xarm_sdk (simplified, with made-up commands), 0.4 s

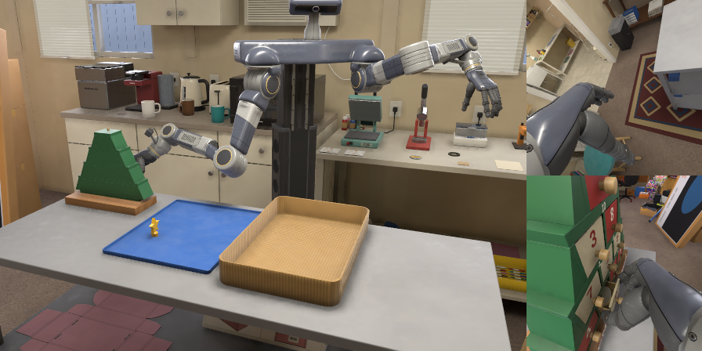R -52 -683 65, 46 -38 -80, -65 -76 -1, 31, tips 13 16 124, 13 78 125, 6 45 63, -10 43 56, -22 42 51. L 366 472 336, 0 0 -100, -100 0 0, 96, tips 15 12 123, 21 -106 124, 4 -106 125, -13 -107 122, -28 -104 102. Base. Camera 1631 -737 629, -90 31 -32, 32 95 0
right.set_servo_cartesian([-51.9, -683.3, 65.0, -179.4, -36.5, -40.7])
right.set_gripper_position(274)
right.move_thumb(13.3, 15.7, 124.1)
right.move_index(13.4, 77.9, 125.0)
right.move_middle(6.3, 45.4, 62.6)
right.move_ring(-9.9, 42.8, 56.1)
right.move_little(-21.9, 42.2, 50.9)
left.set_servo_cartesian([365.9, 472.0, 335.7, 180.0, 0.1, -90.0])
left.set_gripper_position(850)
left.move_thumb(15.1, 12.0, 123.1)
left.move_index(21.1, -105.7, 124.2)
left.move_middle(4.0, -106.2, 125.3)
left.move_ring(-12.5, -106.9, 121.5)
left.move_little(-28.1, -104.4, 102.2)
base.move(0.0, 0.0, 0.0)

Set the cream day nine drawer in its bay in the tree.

right.set_servo_cartesian([-48.6, -685.5, 65.1, -179.4, -36.1, -40.7])
right.set_gripper_position(141)
right.move_thumb(15.9, 49.6, 114.3)
right.move_index(19.1, 43.5, 115.1)
right.move_middle(6.3, 44.6, 63.2)
right.move_ring(-10.0, 43.0, 56.1)
right.move_little(-21.6, 42.2, 50.7)
left.set_servo_cartesian([365.8, 471.9, 335.7, 180.0, 0.1, -90.0])
